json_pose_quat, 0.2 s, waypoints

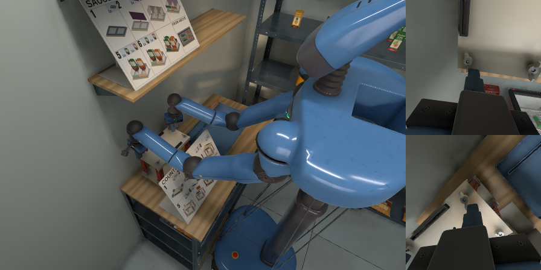R 681 -31 1035, 14 0 -99, -56 -82 -8, 0. L 707 226 1034, 13 0 -99, -98 12 -13, 0. Base. Camera 54 691 1984, 35 -59 -73, -85 -53 2
{"right": {"position": [0.681, -0.031, 1.035], "rotation": [0.020, -0.952, 0.297, -0.067], "gripper": 0.000}, "left": {"position": [0.707, 0.226, 1.034], "rotation": [0.049, -0.660, 0.748, -0.045], "gripper": 0.000}, "base": [0.000, 0.000, 0.000]}

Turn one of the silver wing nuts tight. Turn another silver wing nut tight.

{"right": {"position": [0.698, -0.012, 1.036], "rotation": [0.020, -0.952, 0.297, -0.066]}, "left": {"position": [0.733, 0.218, 1.034], "rotation": [0.052, -0.660, 0.748, -0.046]}}
